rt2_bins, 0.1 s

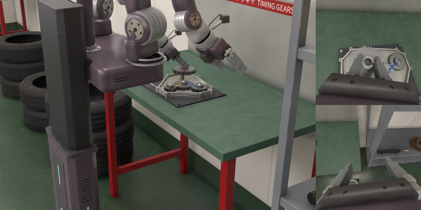R 277 -345 336, 67 -12 -73, 3 -98 19, 94. L 557 332 107, 65 -20 -73, -29 -96 0, 37. Base. Camera -604 -1395 797, 46 79 -40, 86 -51 -1

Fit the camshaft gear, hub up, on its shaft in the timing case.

0 128 128 128 128 128 128 0 128 132 126 128 127 129 184 128 128 128
